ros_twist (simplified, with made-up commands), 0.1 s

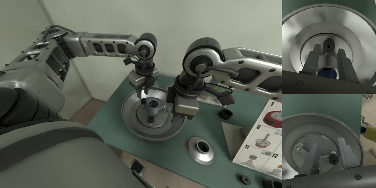R 323 53 197, 0 0 -100, -93 -37 0, 34. L 363 216 180, 2 5 -100, 96 -29 0, 31. Base. Head 35 45. Camera 106 47 487, 58 41 -71, 57 -82 0

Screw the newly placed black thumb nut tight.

right_twist: {linear: {x: 0.000, y: 0.000, z: 0.000}, angular: {x: 0.00, y: 0.00, z: 0.00}}
right_gripper: {position: 0.034}
left_twist: {linear: {x: 0.001, y: -0.007, z: -0.022}, angular: {x: -0.15, y: 0.02, z: 0.82}}
left_gripper: {position: 0.031}
cmd_vel: {linear: {x: 0.000, y: 0.000}, angular: {z: 0.00}}
head: {pan: 0.00, tilt: 0.00}
